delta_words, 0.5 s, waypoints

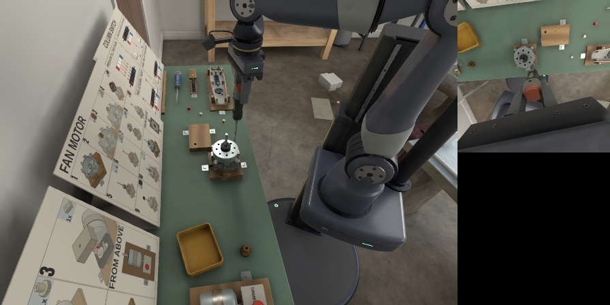R 53 393 556, 0 100 0, -34 0 94, 30. Base. Camera 652, 4 75 67, 100 -5 0

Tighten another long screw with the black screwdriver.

R left 5 away 5 ccw 63 close 9 B500500500
